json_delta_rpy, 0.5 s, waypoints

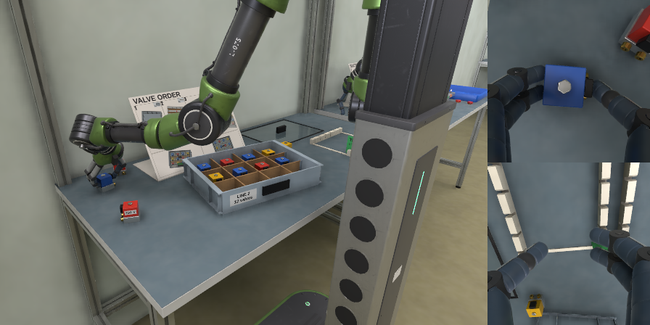R 287 -512 152, 0 0 -100, -100 0 0, 44, tips 0 -31 146, 12 30 147, -12 30 147. L 614 417 39, 46 5 -89, 11 -99 0, 43, tips 0 30 145, 12 -30 147, -12 -30 147. Base. Camera -367 733 512, 66 -63 -41, -69 -73 1

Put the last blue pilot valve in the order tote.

{"right": {"position": {"x": 0.4, "y": -0.1, "z": -0.6}, "grip": 0.34, "thumb": {"thumb_x": 0.0, "thumb_y": 0.6, "thumb_z": 0.0}, "index": {"index_x": 0.0, "index_y": 0.2, "index_z": 0.0}, "middle": {"middle_x": 0.0, "middle_y": -0.7, "middle_z": 0.3}}, "left": {"position": {"x": 0.0, "y": 0.0, "z": 28.0}, "rotation": {"roll": 8.6, "pitch": 4.9, "yaw": -20.1}, "grip": 0.43, "thumb": {"thumb_x": 0.0, "thumb_y": 6.8, "thumb_z": 0.1}, "index": {"index_x": 0.0, "index_y": -4.7, "index_z": 0.0}, "middle": {"middle_x": 0.0, "middle_y": -4.6, "middle_z": 0.0}}, "base": {"forward": -0.2, "left": 0.6, "turn_left": 0.0}}
